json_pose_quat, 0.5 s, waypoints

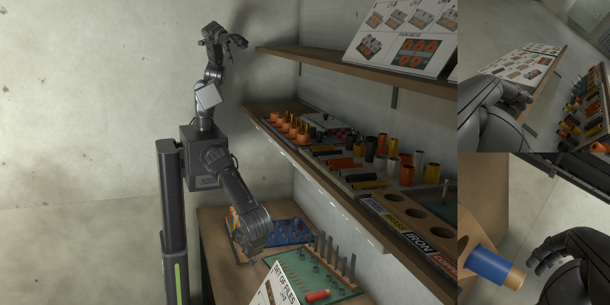R 195 -109 920, 58 77 -27, -79 61 4, 44, tips 13 11 105, 20 68 105, 5 67 105, -8 34 50, -18 34 46. L 180 -84 1701, 30 -53 -80, -18 79 -59, 81, tips 13 10 103, 18 -89 104, 3 -90 105, -11 -90 102, -24 -88 86. Base. Camera -227 -1563 1816, 23 92 -32, 97 -25 -2
{"right": {"position": [0.195, -0.109, 0.920], "rotation": [0.536, -0.340, 0.719, 0.282], "gripper": 0.044, "thumb": [0.013, 0.011, 0.105], "index": [0.020, 0.068, 0.105], "middle": [0.005, 0.067, 0.105], "ring": [-0.008, 0.034, 0.050], "little": [-0.018, 0.034, 0.046]}, "left": {"position": [0.180, -0.084, 1.701], "rotation": [0.115, -0.135, 0.938, -0.298], "gripper": 0.081, "thumb": [0.013, 0.010, 0.103], "index": [0.018, -0.089, 0.104], "middle": [0.003, -0.090, 0.105], "ring": [-0.011, -0.090, 0.102], "little": [-0.024, -0.088, 0.086]}, "base": [0.000, 0.000, 0.000]}

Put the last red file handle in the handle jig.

{"right": {"position": [0.287, -0.259, 0.904], "rotation": [0.311, -0.207, 0.903, 0.212], "gripper": 0.046, "thumb": [0.013, 0.010, 0.105], "index": [0.020, 0.069, 0.105], "middle": [0.005, 0.068, 0.105], "ring": [-0.008, 0.033, 0.055], "little": [-0.018, 0.033, 0.050]}, "left": {"rotation": [0.115, -0.135, 0.938, -0.297]}}
